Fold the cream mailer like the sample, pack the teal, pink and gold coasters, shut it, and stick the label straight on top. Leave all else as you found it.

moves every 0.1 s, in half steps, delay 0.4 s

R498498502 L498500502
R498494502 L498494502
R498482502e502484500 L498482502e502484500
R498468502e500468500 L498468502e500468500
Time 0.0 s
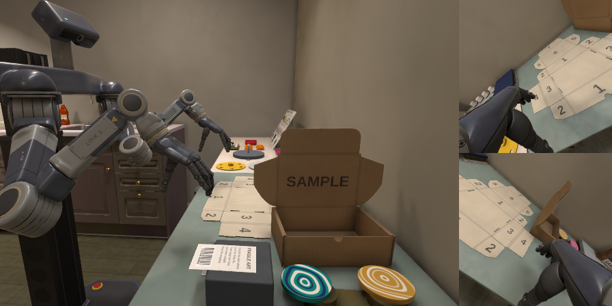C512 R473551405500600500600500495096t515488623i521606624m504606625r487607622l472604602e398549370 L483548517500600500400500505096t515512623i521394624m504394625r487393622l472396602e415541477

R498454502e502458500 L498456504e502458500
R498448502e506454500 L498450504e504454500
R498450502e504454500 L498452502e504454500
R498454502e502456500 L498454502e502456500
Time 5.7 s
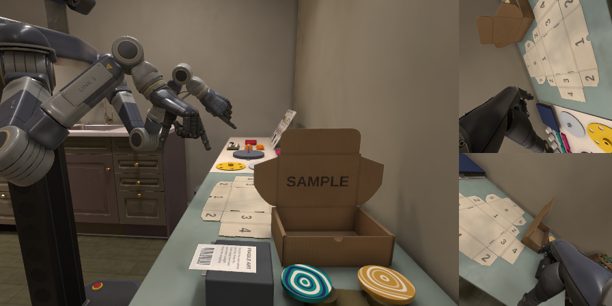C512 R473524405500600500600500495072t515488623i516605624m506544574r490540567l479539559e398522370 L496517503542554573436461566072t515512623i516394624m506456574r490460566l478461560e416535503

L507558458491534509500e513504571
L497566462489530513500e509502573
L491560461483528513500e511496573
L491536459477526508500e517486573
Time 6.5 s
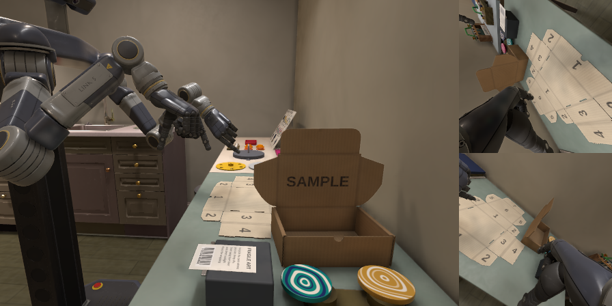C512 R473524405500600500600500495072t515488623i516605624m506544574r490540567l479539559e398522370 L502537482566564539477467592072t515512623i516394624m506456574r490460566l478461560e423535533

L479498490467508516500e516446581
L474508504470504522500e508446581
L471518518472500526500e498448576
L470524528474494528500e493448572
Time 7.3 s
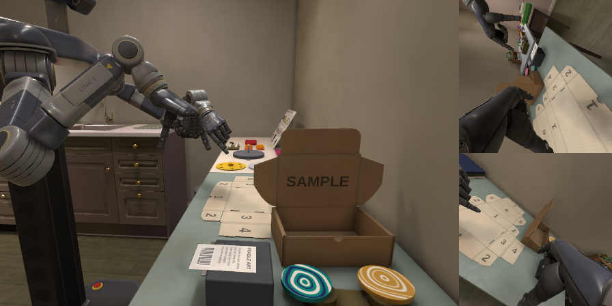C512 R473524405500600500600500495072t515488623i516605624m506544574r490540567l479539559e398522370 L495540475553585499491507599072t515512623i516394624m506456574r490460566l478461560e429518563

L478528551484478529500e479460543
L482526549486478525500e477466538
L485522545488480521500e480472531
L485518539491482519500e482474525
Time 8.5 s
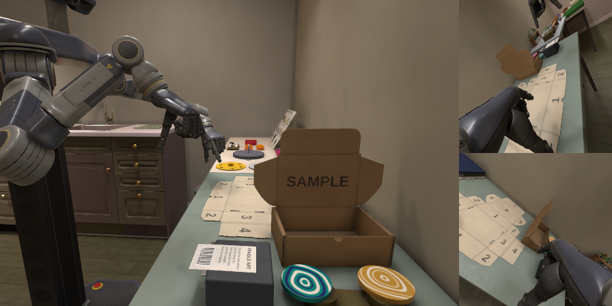C512 R473524405500600500600500495072t515488623i516605624m506544574r490540567l479539559e398522370 L483556499511598482449521583072t515512623i516394624m506456574r490460566l478461560e416496589

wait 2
L496498500
hold
L496498500
hold
L498498500
B501502499
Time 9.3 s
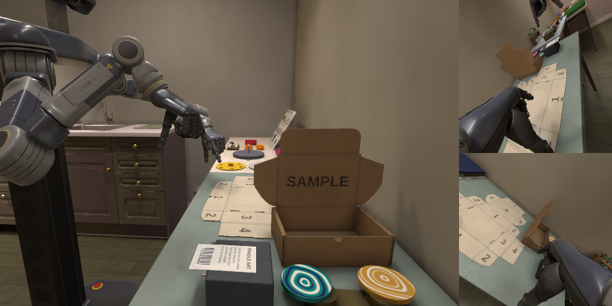C512 R473524405500600500600500495072t515488623i516605624m506544574r490540567l479539559e398522370 L483556500511598483448521583072t515512623i516394624m506456574r490460566l478461560e416495589

B508509497
B518520493
B527531489
B533538487
B533538487
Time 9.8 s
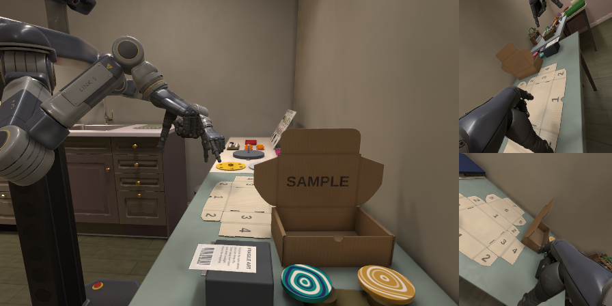C512 R473523405500600501600500495072t515488623i516605624m506544574r490540567l479539559e399522371 L483555500511598483449520583072t515512623i516394624m506456574r490460566l478461560e418495591

B529533489
B520523492
B509510496
hold
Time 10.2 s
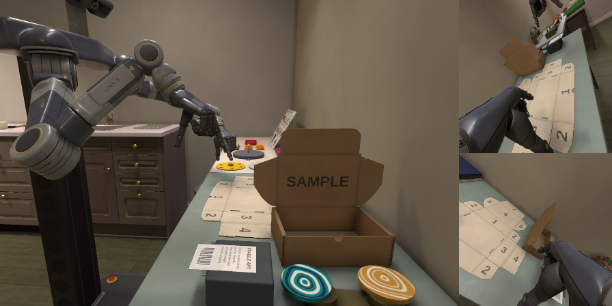C512 R484524415500600500600500492072t515488623i516605624m506544574r490540567l479539559e406521380 L497556509510598482451520585072t515512623i516394624m506456574r490460566l478461560e430495599

hold
hold
hold
hold
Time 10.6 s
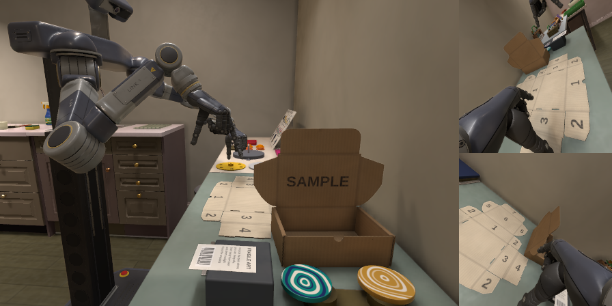C512 R490524421499600500599501490072t515488623i516605624m506544574r490540567l479539559e413522389 L505556514510598482453521586072t515512623i516394624m506456574r490460566l478461560e443495607

hold
hold
hold
hold
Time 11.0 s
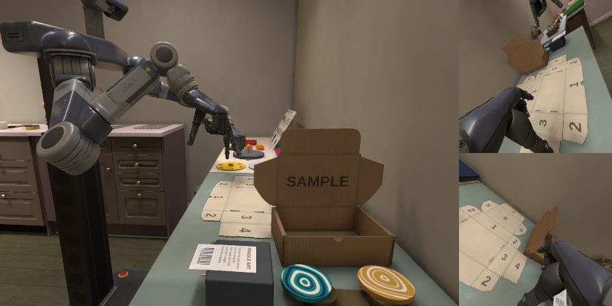C512 R489524420500600500599500490072t515488623i516605624m506544574r490540567l479539559e413522389 L505556513510598482453520586072t515512623i516394624m506456574r490460566l478461560e443495606

R528522504490492495500t500503501i500497501 L524504496498496500500t500497501i500503501
R560546508483484489500t500511501i500489501 L553508494498494498500t500489501i500511501
R572558509479482486500t500511501 L563510491498494498500t500489501
R570558507479480486500t500513502i500488502m500500499r500500498l500500499 L563508491498492498500t500487502i500512502m500500499r500500499l501499499e528514468
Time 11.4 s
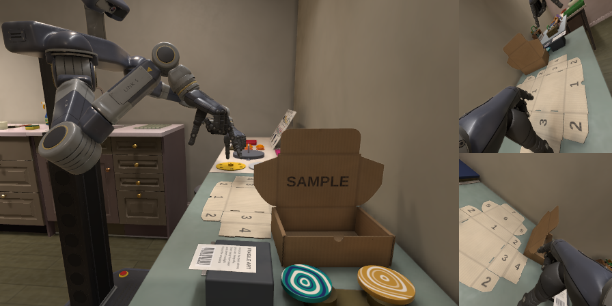C512 R489523420500600500599500490072t515488623i516605624m506544574r490540567l479539559e413522389 L504555513510598482453521586072t515512623i516394624m506456574r490460566l478461560e443495607

R566556507479480486500t500501500i500499500m501500500r500500499l500501500 L559508490498492498500t500499500i500502500m499500500r500499500e529512466
R566556507479480486500t500500499l500500501 L559506490496492498500t500500499e527516464
R568556507477480486500t500498499m500500501l500500501 L559508492496492498500t500502499m500500501r500500501e525516464
R568558507477482486500 L561510492498492498500
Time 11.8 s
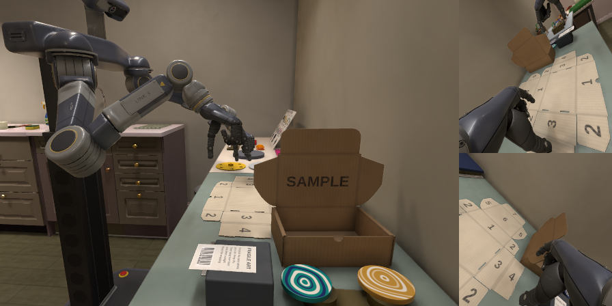C512 R502533421507599488600493501056t515498624i516595625m506544574r490540567l479539559e414524391 L515557512511598481450522584056t515502624i516405625m506456574r490460566l478461560e447499602

R568558507479482484500e519502513 L561510490498492498500
R568558507479480484500 L559508490498492496500
R566558507479480484500 L555512492496492496500
R562560507479482486500 L553518492496492498500
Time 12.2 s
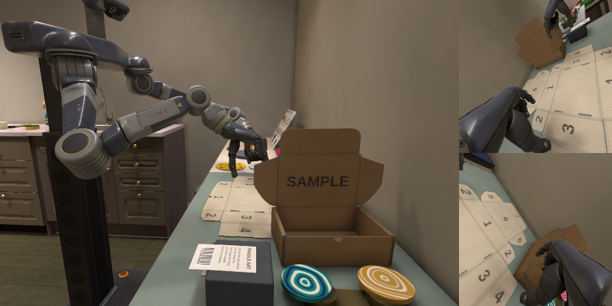C512 R517545421519595475597485518054t515500624i516594625m506544574r490540566l479539560e416526394 L529559510513597480445524580054t515500624i516407625m506456574r490460566l479461559e452501595

R558564504483484489500 L547526493498494498500
R552562502489488491500 L538530495
R530538500 L520520497
R508512501
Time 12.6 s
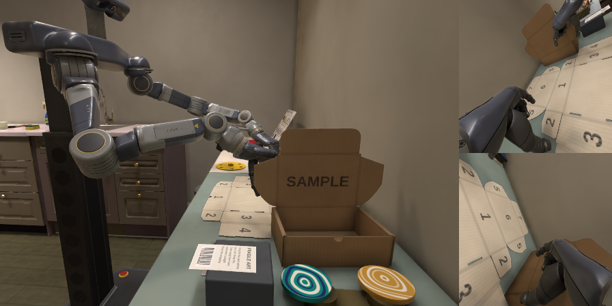C512 R532558422532588464592480534055t515499624i516594625m506544575r490540566l478539560e421527398 L542562508516596479441527576054t515501624i516406625m506456575r490460566l479461559e457505586

hold
L496496502
hold
hold
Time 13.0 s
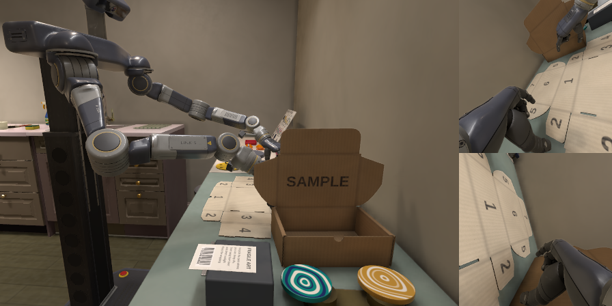C512 R542568423539583460589479541055t515499624i516594625m506544575r490540566l478539560e426527403 L549568507517596479440527575054t515501624i516406625m506456575r490460566l479461559e460510576

R502522500 L500522500
R504542500 L500542500
R502542502 L500542500e500518474
R500530502 L498530500
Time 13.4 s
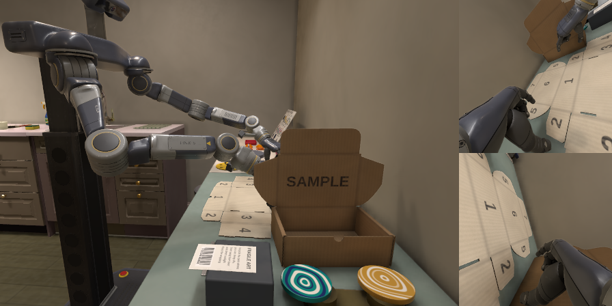C512 R541568423539583460589478541055t515499624i516594625m506544575r490540566l478539560e426527403 L549567507517596479440527575054t515501624i516406625m506456575r490460566l479461559e460510576

R498520502 L496520502
R496512500 L496514502
R498506500 L498506500
hold
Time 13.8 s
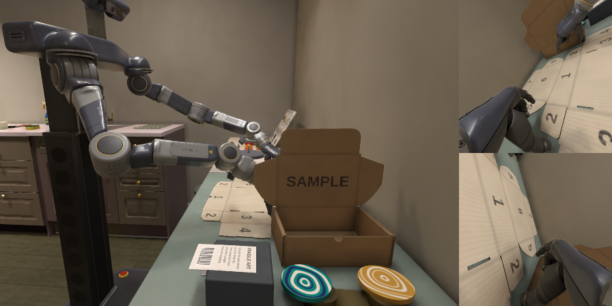C512 R542576423539583461588478541055t515499624i516594625m506544575r490540566l478539560e426529405 L550575507517596479440527575054t515501624i516406625m506456575r490460566l479461559e460513572

R498502500i499500500 L496500500
hold
hold
R498504498 L498502500
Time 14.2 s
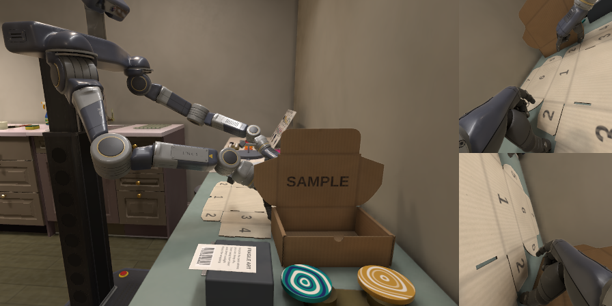C512 R542579423539583461588478541055t515499624i516594625m506544575r490540566l478539560e426530407 L550578507517596479440527575054t515501624i516406625m506456575r490460566l479461559e460515571

R498506498 L498506500
hold
Rt502500500
hold
Rt503500500
hold
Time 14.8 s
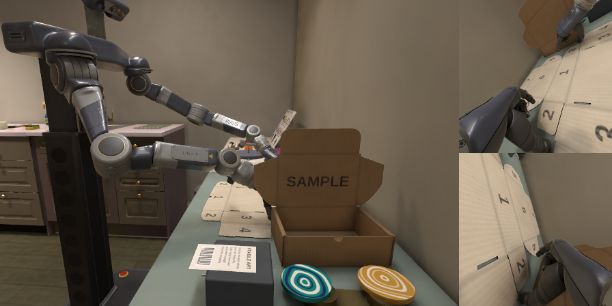C512 R542579423539583460589478541054t513500624i515595625m506544575r490540566l478539560e426530407 L550578507517596479440527575054t515500624i516406625m506456575r490460566l479461559e460515570

R494502502t504500501 L492502495
R490500505 L487500491
R488498505 L485500491
R488500503t505499500 L486500497
R488500505 L488500503
R485502507t504498500e494500498 L485500507
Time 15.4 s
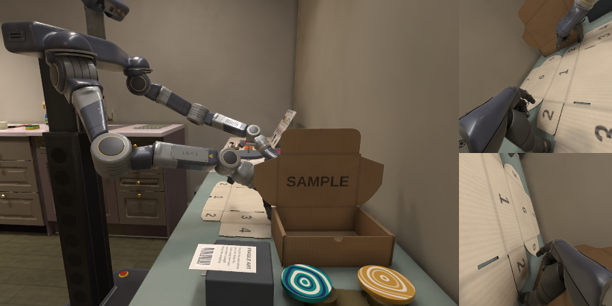C512 R542579423539583460589479541053t513501624i515595625m506544575r490540566l478539560e426531407 L549578507517596479440527575054t514500624i516406625m506456575r490460566l479461559e460515571

R479502512 L479500512t502501500
R473502518500500500500t504497500 L471500518
R464502523 L464500523t502502500
R460502527 L460500527t501503500e477502544
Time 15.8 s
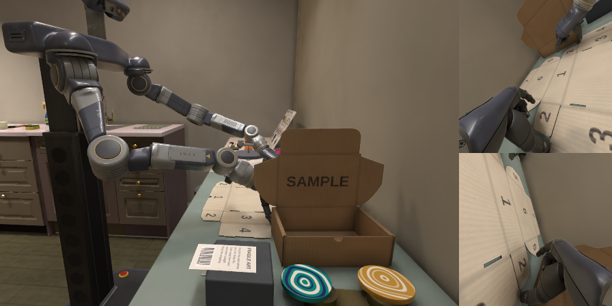C512 R540579424539583460588478541053t515501625i515595625m506544575r490540566l478539560e424532406 L547578506517596479440527575053t514499624i516406625m506456575r490460566l479461559e458515573

R456502529t505497499 L456500529t501503500
R454502531 L454500531
R454502531 L456500531t501504500
R458502529 L458500527
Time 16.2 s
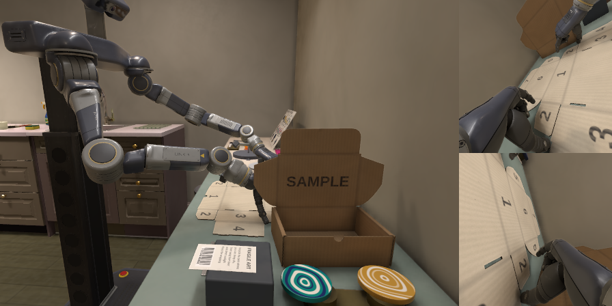C512 R535579427539583460588479542054t514500625i515595625m506544575r490540566l478539560e420534407 L542578509517596479440527575052t515499624i516406625m506456575r490460566l479461559e455516579

R462502525 L462500523
R468502522t504499500 L468500520e478498524
R477502516 L477502514t500502499
R485500507502500500500t502504500i501495500 L487500509t500499499i500504498
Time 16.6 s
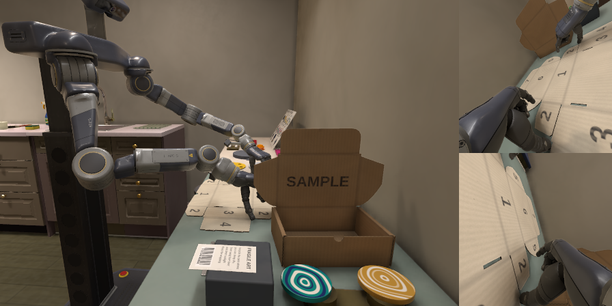C512 R525579434539583460588479542055t515499624i515595625m506544575r490540566l478539560e410541410 L532578516518596479440527575054t516500625i516406625m506456575r490460566l479461559e447516592

R494496494508494507500t500509495i500488489 L496496502502504500500t500494498i500512487
R499492482513486513500t500513488i501488486 L500490496502510500500t500490492i500514483
R501494480515482515500t500513484i501490484 L502492496502514502500t500486484
R499498490515482515500t500510493i500498499m500500499e526450444 L498498498502514502500t500489484
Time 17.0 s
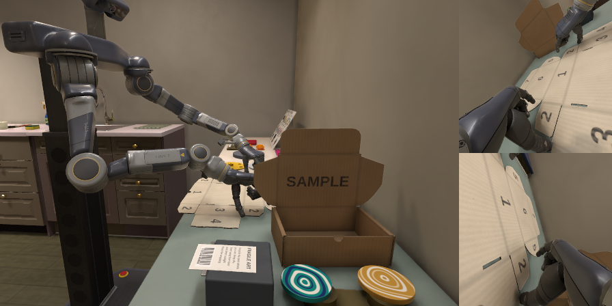C512 R520579438539583460588478542055t515499624i515595625m506544575r490540566l478539560e407543412 L527578520517596479440527575055t516501625i516406625m506456575r490460566l479461559e443516596

R498500498515482513500t499513496i501488495m500500497r500500498l501500498e528448450 L496502500502512500500t500491497i501506497m500500499r500500499
R498502498515482515500t499501499i500498499m500500499r500500501l501500500 L496504500502512500500t499501500i500500499m500500499
R498504498517482515500t500508496i501490494m500500498r500500499l500500498 L498504500502514500500t500497499i501503499
R498504498517482515500t501495497i500506499m500500502r500500501l500500501 L498506500502514502500t500501495i499497500m500500501
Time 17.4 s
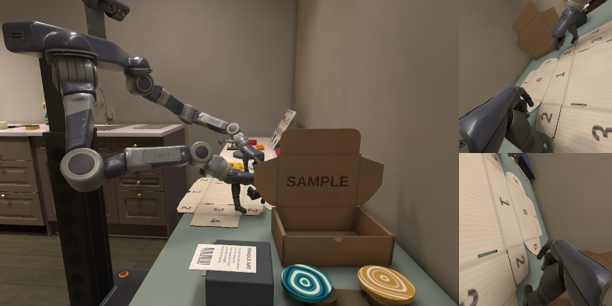C512 R519578436535589470586482548034t516512614i516580612m506544575r490540566l478539560e409538404 L526577520515597479444526579036t516490617i516422609m506456575r490460566l479461559e444516595

R496506498515484515500i500505499 L498508502502512502500m500500501
R498506500515484515500t500494499 L496508502502512500500
R498508500517482515500 L496508502502514500500
R498508500517482515500 L498510500502514502500
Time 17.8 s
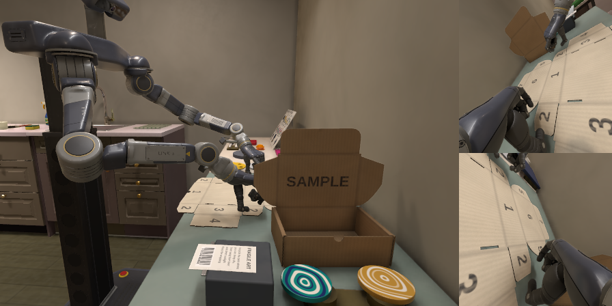C512 R519579435527595486580486558021t515522608i517571608m506544572r490540565l479539559e416525393 L526578520512597479453524585028t516483610i516424607m506456574r490460566l479460559e446517592

R496510500515482515500 L498510502504512502500
R496510502515482513500 L496510502504512500500
L498504502
R498500502504496502500 L498500500500502500500
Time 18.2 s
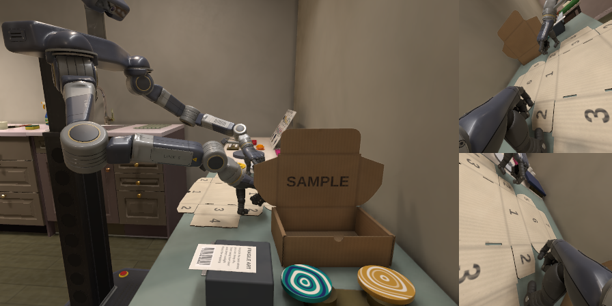C512 R519581435517599499574488567029t516516607i516578608m506544574r490540566l479539560e420521393 L526580520509597479462522590030t516484607i516422607m506456575r490460566l479460559e448518589

hold
hold
hold
hold
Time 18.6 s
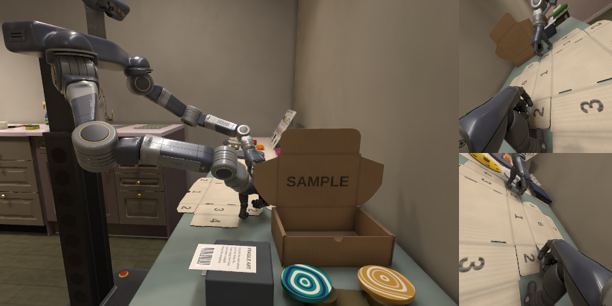C512 R518583436509599509568488572030t516516607i516578608m506544574r490540566l479539560e423522396 L526582520507598481468520592030t516484607i516422607m506456575r490460566l479460559e449518587

R496498502
hold
R496498500
hold
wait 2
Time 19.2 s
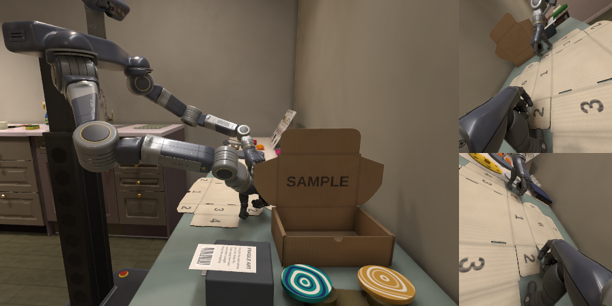C512 R518583436508599509567487573030t516516607i516578608m506544574r490540566l479539560e424522396 L526582520507598481468520592030t516484607i516422607m506456575r490460566l479460559e449518587

R500502506 L496504504
R501506510 L496508506
R501510510 L496510504
R500508506 L498508500
R499504508 L496504494
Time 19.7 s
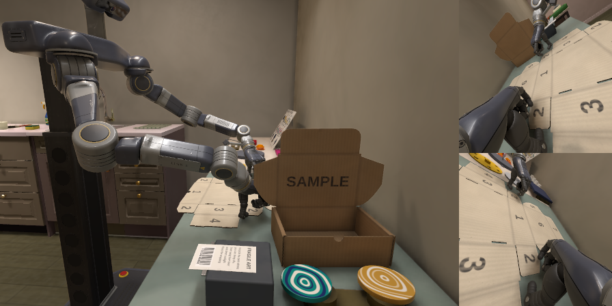C512 R518583436508599509567487573030t516516607i516578608m506544574r490540566l479539560e424522396 L525583520507598481468520592030t516484607i516422607m506456575r490460566l479460559e449518587

R499502510 L497502490
R499502512 L497502488
R499500512500498500500t501500500 L497500488e506496496
R497492510 L497492490498500500500e504494502
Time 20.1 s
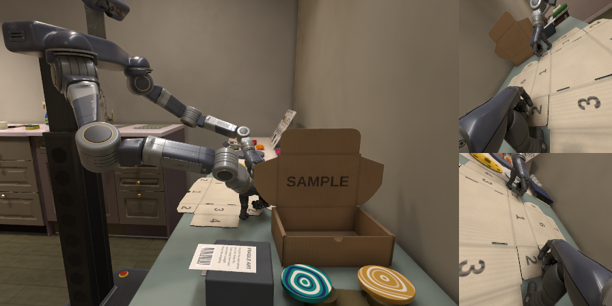C512 R518585438509599509567487573030t515516607i516578608m506544574r490540566l479539560e424523397 L525584521507598481468520592030t516484607i516422607m506456575r490460566l479460559e449519586

R497484510502500498500 L497484492496500500500t501499500e502496504
R499474510t503501499 L497474492
R497468512504500496500t503502499e501488492 L495468490496500498500t502498499
R497466516506500496500t504502499 L493466483494500498500t503498499
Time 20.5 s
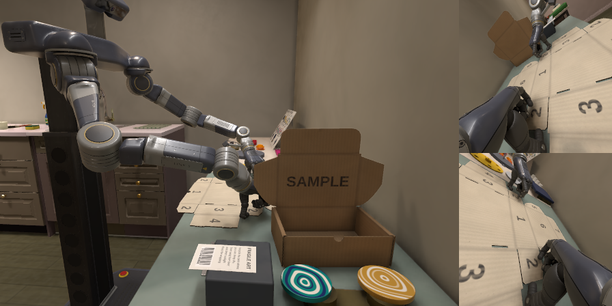C512 R519584439508599509567488573031t514515607i516578608m506544574r490540566l479539560e425522397 L525584519507598481468520592031t515485607i516422607m506456575r490460566l479460559e449518586

R498466522506500496500 L494464477492500497500t503497498
R500466530504500496500t505503499 L494466471492500499500
R501470536504500496500 L493472465494500500500
R501478542506500496500t505503499 L491478459494500500500t503498499
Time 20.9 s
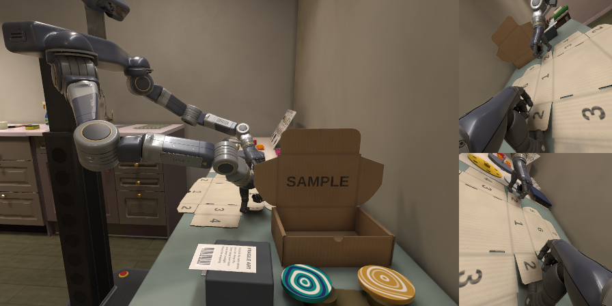C512 R519579440510599510567485573031t514515607i516578608m506544574r490540566l479539560e424521395 L525579518508597479468522592031t514486608i516422607m506456575r490460566l479460559e449517588

R501486546506500496500 L491486455492500497500t503498499
R502496548506500496500 L493496453492500497500e505506488
R502504548506500496500t504500500 L493504455492500499500t503501500
R503512544506500496500t503498501 L493510457494500500500t502503501
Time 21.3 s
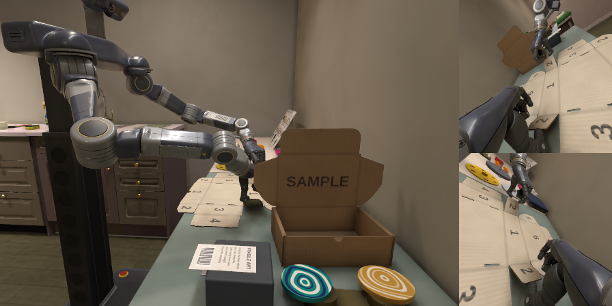C512 R519571445513598514566481573029t515516607i516578608m506544574r490540566l479539560e424519394 L525570513509596475468527591028t515483606i516422607m506456575r490460566l479460559e449515589

R501518540506498496500t502496501 L493516459494500498500t502505502
R496518526506488494500t500494502e501516514 L494518471t501507502
R493514514507478492500t498492502 L495516484t500508502
R491498509509474493500t498496501 L495502486486500495500t499504501
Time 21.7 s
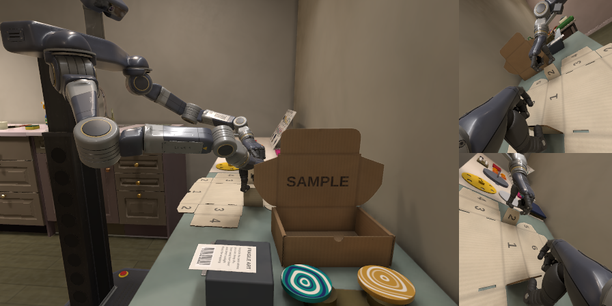C512 R520567453516597517566477572025t518521605i516578608m506544574r490540566l479539560e426520395 L524567505510595471468531589025t517479605i516422607m506456575r490460566l479460559e451515588

R489494509511474491500t498498500 L491502481475500490500
R493498514517484487500t498499500 L490508473469500490500t498500500
R497504518523494486500 L493512465471500490500
R497506512517500491500t499501499 L494510475482500493500t499499499
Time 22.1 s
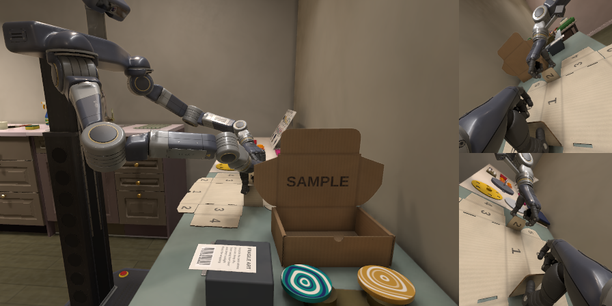C512 R520570458516596524554471579031t518514607i516578608m506544574r490540566l479539560e427523399 L524570499512593466469536588032t518486607i516422607m506456575r490460566l479460559e450519585

L497502490t499498499
hold
Rt500501499
hold
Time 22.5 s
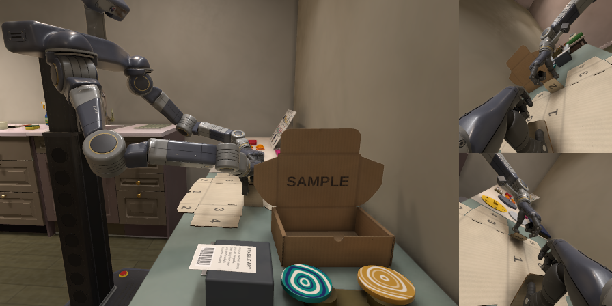C512 R519570462522590537546457578032t516514608i516578608m506544574r490540566l479539560e425528403 L522572493518584449472554580032t516486608i516422607m506456575r490460566l479460559e444529580

Lt501500500
hold
R499502510506500496500 L496504496494500498500
R500506528517500489500 L495516486482500495500
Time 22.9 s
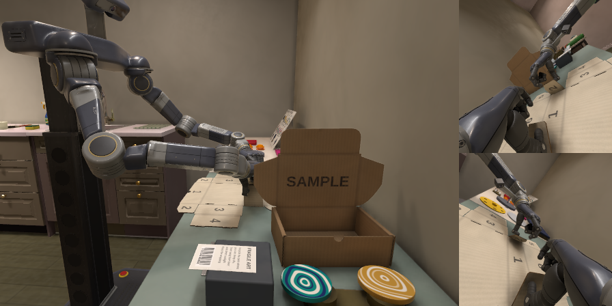C512 R519570462522590538546456577030t516516607i516578608m506544574r490540566l479539560e424529404 L522572493518584449472554579030t515484607i516422607m506456575r490460566l479460559e443530579

R499514538523500486500 L494524479478500494500
R499522534525500484500 L495526484482500495500
R498526524523500486500 L497518490488500495500
R499526516517500489500 L496510496t500499499
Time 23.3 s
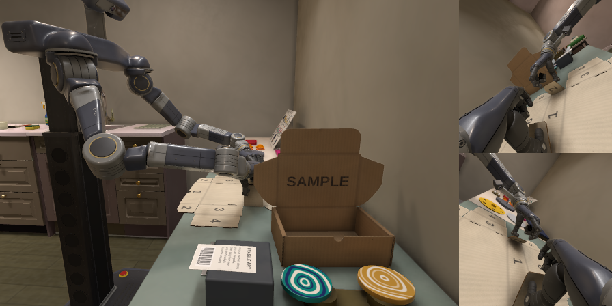C512 R519571463524588541545452576030t516516607i516578608m506544574r490540566l479539560e424530404 L522572492519582446473557577030t516484607i516422607m506456575r490460566l479460559e443531578

R499518510510500495500 L496496500502500500500e505494508
R500510504 L500476504510500503500
R498498500498500502500 L503460520516500505500
R498476494490500505500e500488474 L505460540520500507500
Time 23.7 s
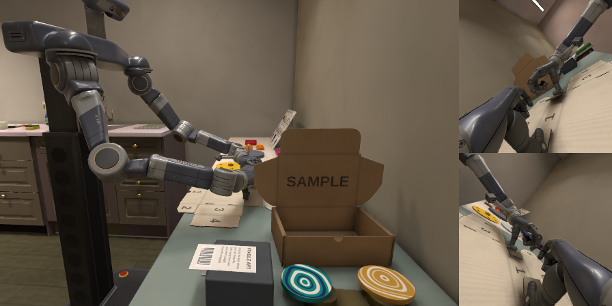C512 R520575470533576556539436566030t516516607i516578608m506544574r490540566l479539560e422537413 L522576489522575437475567570030t516484607i516422607m506456575r490460566l479460559e440536571

R497460480485500507500t500499500e499476458 L506474561521498508500t500501500
R495458460481500511500 L505490573521500508500
R492472441481500511500 L495502570523498508500
R491490427481500511500 L478508553525496510500t500501500e501462546
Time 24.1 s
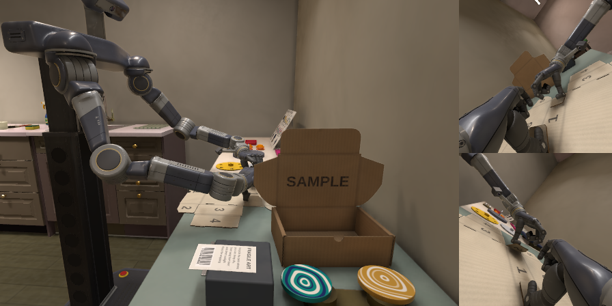C512 R520574470532577555539436566029t516517607i516578608m506544574r490540566l479539560e422537413 L523570493519582446473557577029t516483606i516422607m506456575r490460566l479460559e442531579

R481504432479502512500 L461510537527494510500
R467510453477506516500 L450512530527492510500
R454510473475508516500 L438512525520494507500
R443510480477506514500e469482462 L428512523512496505500e469480542
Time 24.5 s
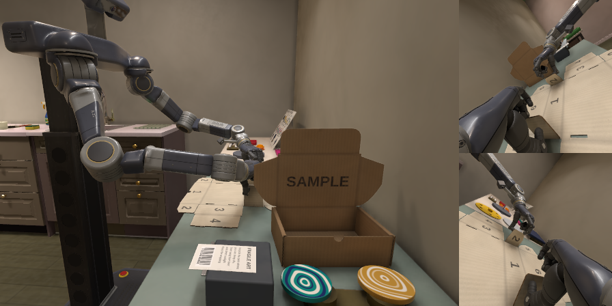C512 R519569460527585545543448574030t516516607i516578608m506544574r490540566l479539560e422532405 L522570507515590459469544585029t516483607i516422607m506456575r490460566l479460559e443526586

R435512485481504513500 L420512520508496505500e461484541
R426514491487504507500 L414512518506498504500e457486541
R418514498494504504500 L414514520506500502500e453490537
R412512501496504504500 L416516524e447492534
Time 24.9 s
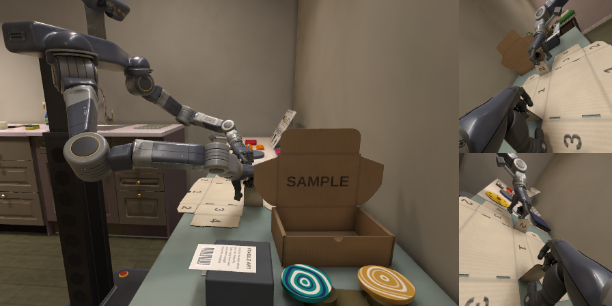C512 R512571450518594528551466579030t516516607i516578608m506544574r490540566l479539560e417528398 L511573514511596475463527589030t516484607i516422607m506456575r490460566l479460559e440518597

R412512499496502504500 L421520532504504502500
R414516494496498504500 L427524543502512502500
R417520484498494504500 L445520536500514502500
R420524472498486504500e434500499 L475510516500508500500
